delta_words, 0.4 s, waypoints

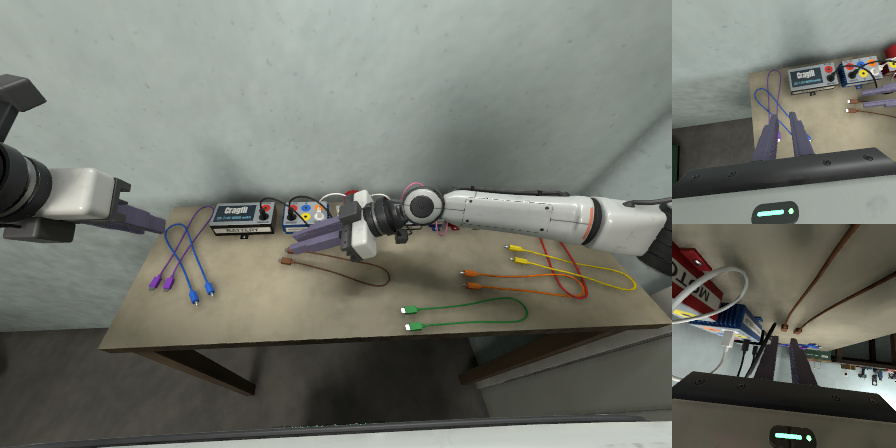R -78 417 302, -86 50 7, -8 0 -100, 21. L -304 302 252, -2 88 47, 100 1 4, 21. Base. Head -2 50. Camera 1338, 0 76 65, 100 0 0

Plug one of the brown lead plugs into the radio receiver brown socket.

R left 8 down 16 away 5 cw 2 L right 0
